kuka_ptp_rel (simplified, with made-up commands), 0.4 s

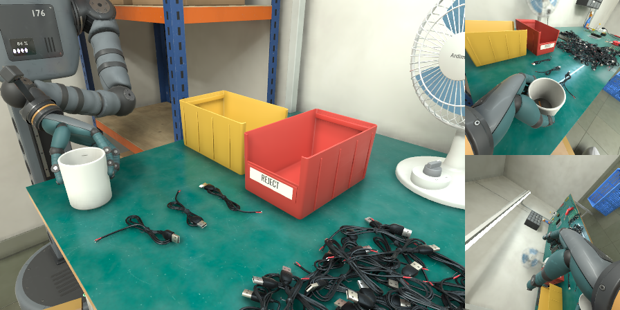R joints 48 55 -2 96 -75 54 -108, 503 -227 442, 18 98 12, 98 -17 -7, 96, tips 15 -12 123, 21 106 124, 4 106 125, -13 107 122, -28 104 102. L joints 38 -5 -65 94 -25 -110 136, 487 -47 58, 65 -27 -71, -38 -93 0, 70, tips 16 -8 125, 21 -94 126, 4 -93 125, -12 -90 122, -28 -91 109. Torso joints 632. Camera 1070 -190 351, -68 60 -43, 66 75 0

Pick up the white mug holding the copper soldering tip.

R: PTP_REL {A1 0.00, A2 0.04, A3 0.02, A4 0.06, A5 0.00, A6 -0.01, A7 0.06}
L: PTP_REL {A1 6.32, A2 0.84, A3 0.63, A4 2.78, A5 4.64, A6 -5.35, A7 -2.91}
L: GRIP(55.5)
L: SET_index({index_x -0.9, index_y 1.3, index_z -0.1})
L: SET_middle({middle_x 0.8, middle_y 1.5, middle_z 0.5})
L: SET_ring({ring_x 0.0, ring_y 4.9, ring_z -0.1})
